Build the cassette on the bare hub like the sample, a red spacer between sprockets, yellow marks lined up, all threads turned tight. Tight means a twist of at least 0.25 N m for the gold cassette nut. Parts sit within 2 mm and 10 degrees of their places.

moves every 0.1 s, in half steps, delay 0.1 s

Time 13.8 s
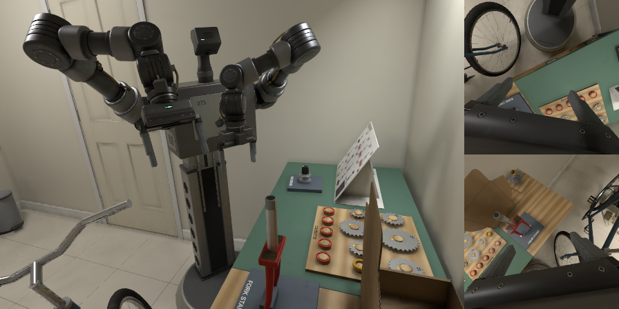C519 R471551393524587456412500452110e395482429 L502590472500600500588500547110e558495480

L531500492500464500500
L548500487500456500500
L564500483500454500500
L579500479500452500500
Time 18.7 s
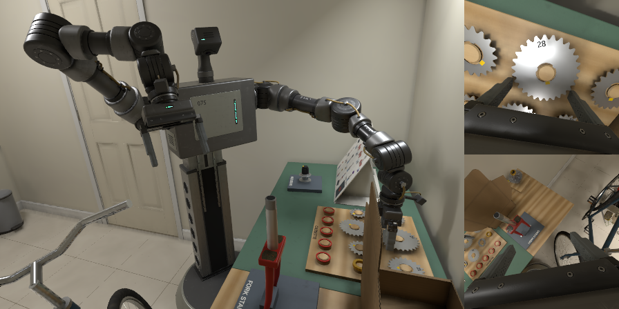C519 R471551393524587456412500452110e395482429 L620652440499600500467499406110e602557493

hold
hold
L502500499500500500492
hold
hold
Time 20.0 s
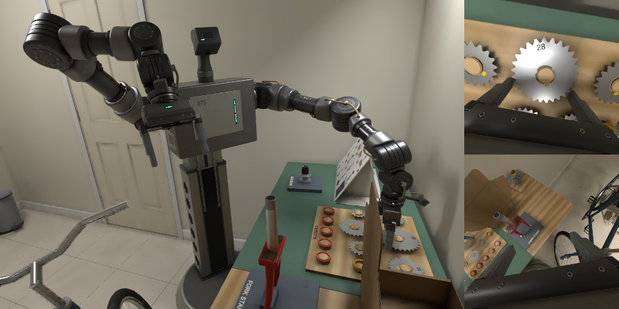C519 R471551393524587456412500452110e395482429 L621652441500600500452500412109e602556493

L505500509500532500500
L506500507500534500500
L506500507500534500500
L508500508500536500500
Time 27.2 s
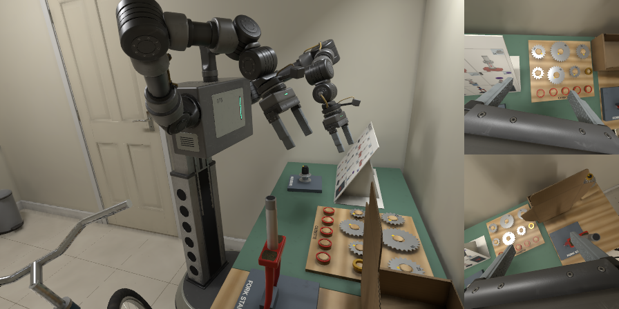C519 R545554412542587472445500417107e461483408 L603588488531591471440494420102e604506561

R587564516503498497460 L525532460496496499460
R600572519501498498460 L531540452496498499460
R606576526501500496460 L534546448495498497460
R607576527503500495460e608544519 L537550445495496497460
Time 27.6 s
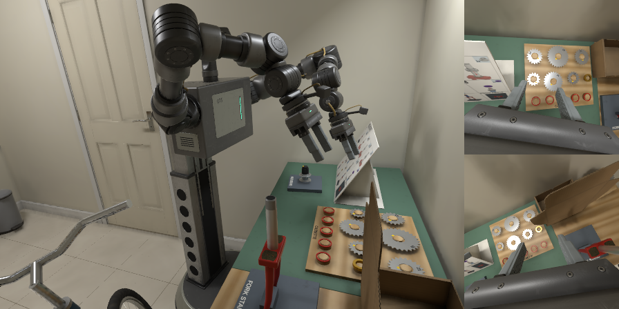C519 R564568416543586474445503416050e481489409 L609596479532590469442493419044e604513554

R607576527502498493460e601548523 L536552441493496498460
R609574527502498493465e600554527 L536554441493496498470
R610574531502498493500e598562532 L538554442493496498500
R612572532503498495500e593564537 L542556447493496496500
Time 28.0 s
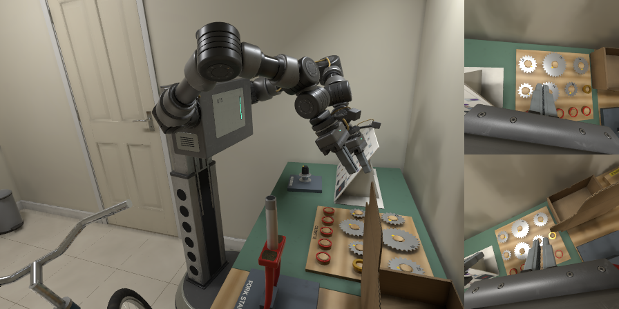C519 R583581421546586476446506416000e497497413 L616606468534588467444491418000e604521548

R612572532503498495500e590572542 L543558453493496496500
R610570531502498493500e583572546 L547558459493496498500
R607574527504498493500e578578552 L548560462493496498500
R600580519504498493500 L550562470493496498500
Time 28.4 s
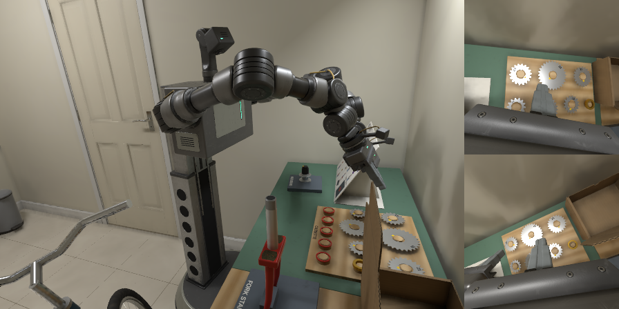C519 R608598428549584480448510415000e519515425 L626619458537586464447488416000e601535539

R592592511502498493500 L549564475493496498500
R568604492502498493500e543610530 L544562480493496498500
R537614476e519610509 L535556484493498498500
R504616462503498495500 L525548491495498497500
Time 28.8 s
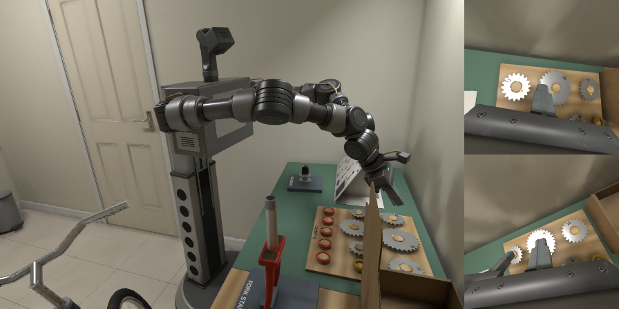C519 R622619428552583482449514415000e529536432 L635632454539584462449485416000e599547535

R487604460 L515536494495496497500
R484580469500500494500e481570474 L507526496495496497500
R488558485501500496500 L504520499496498499500
R494536493 L501514502
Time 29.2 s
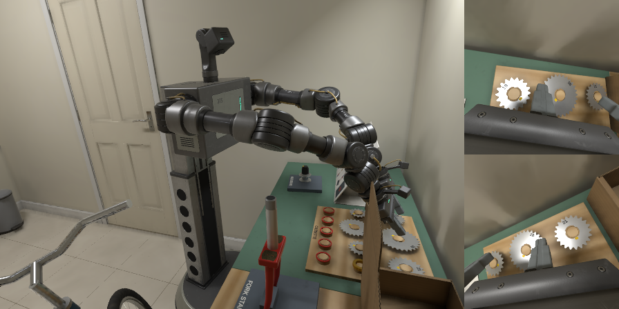C519 R620636422555582483450516415000e527549429 L638638453541582460450484415000e598552535

R499522496501498498500 L501510502498498499500
hold
R498504501 L500502500
hold
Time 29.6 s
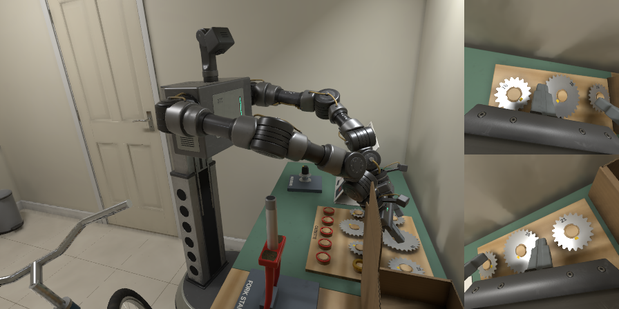C519 R620640421556582485451517415000e526554428 L638640453541582460451483415000e598554535

hold
R500498500
hold
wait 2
R501524504500502500500 L499524498500502500500
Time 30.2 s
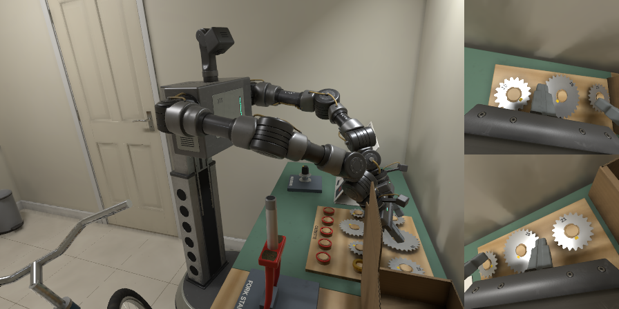C519 R620640421556582485451517415000e526553428 L638640453541582460451483415000e598554535

R504546507 L499546496
R504556507500502500500 L498556494
R502546501 L501544496498502501500
R499534502500502500500 L499532498
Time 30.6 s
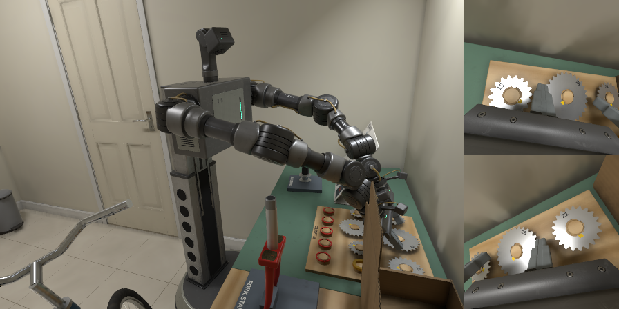C519 R620650422555582484450517415000e527561432 L638649452540582459450482415000e595561533

R499520502 L498522501
R501510504 L497510497500500500500
R503504503 L497504495
R504500507 L496500493
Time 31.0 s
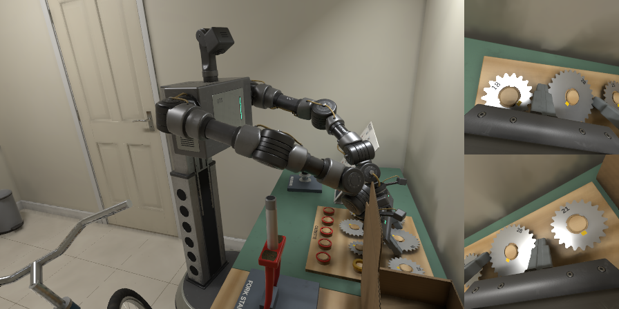C519 R620652423555582483449517416000e528564434 L637652451540582459449482416000e594564532

R505500509 L494500493
R507500511 L494500493
R507500511 L494500491
hold
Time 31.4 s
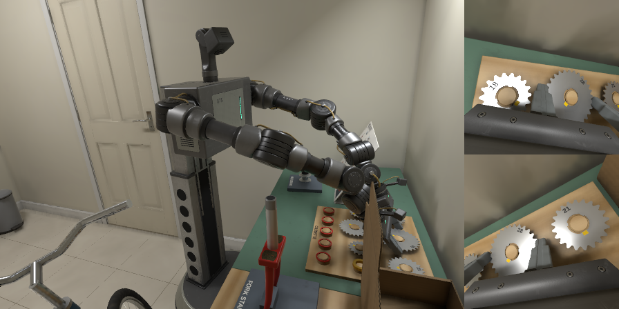C519 R621652423555582483449517416000e528564435 L637652451541582459450483415000e593564531

hold
hold
R507486511 L494486491
R507468512 L491468490
R506444515501498498500 L488442493498500501500
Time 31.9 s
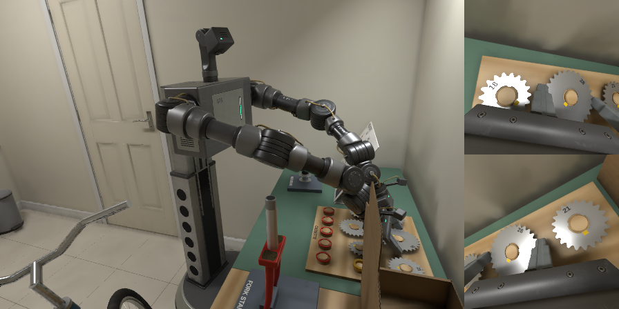C519 R621652423555582482448516416000e528564435 L637652451541582460450483415000e593564531

R499426519501496498500 L481426499e524440512
R487416528501494498500 L469416508499498502500e529428525
R475416538504494499500 L456418520499498502500e532426533
R460430552504492499500 L440430531497496503500e533434539
